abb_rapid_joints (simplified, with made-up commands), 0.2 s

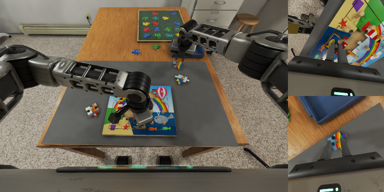R joints 75 16 -91 42 -113 63 -128, 658 -208 64, 33 -12 -94, -35 -94 0, 26. L joints 71 19 -99 118 67 -86 -145, 284 17 74, 0 0 -100, 91 41 0, 10. Torso joints 374. Base. Head 0 57. Camera 110 0 514, 54 0 -84, 0 -100 0
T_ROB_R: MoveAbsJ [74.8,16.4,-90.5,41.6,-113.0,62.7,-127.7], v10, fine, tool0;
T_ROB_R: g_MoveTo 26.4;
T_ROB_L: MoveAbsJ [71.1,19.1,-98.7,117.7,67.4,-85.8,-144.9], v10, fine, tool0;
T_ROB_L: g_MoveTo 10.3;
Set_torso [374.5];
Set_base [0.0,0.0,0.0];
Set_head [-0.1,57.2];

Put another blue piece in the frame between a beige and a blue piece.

T_ROB_R: MoveAbsJ [74.4,16.8,-90.6,42.2,-113.3,62.0,-127.3], v20, fine, tool0;
T_ROB_L: MoveAbsJ [70.7,19.3,-98.9,117.6,66.9,-85.3,-145.0], v20, fine, tool0;
T_ROB_L: g_MoveTo 0.3;
Set_base [-0.1,0.0,0.0];
